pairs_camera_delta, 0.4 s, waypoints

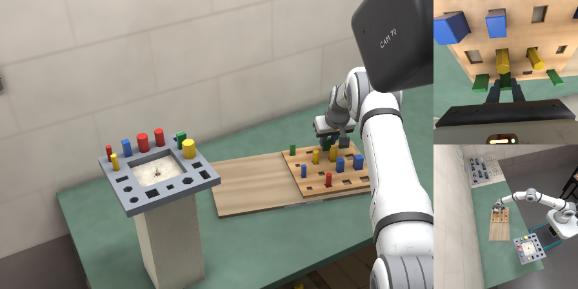R 341 -10 1572, -1 50 87, -98 15 -10, 23. Camera 1738, -7 -82 -56

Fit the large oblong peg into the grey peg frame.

position x=-10 y=-38 z=-33 grip=-8
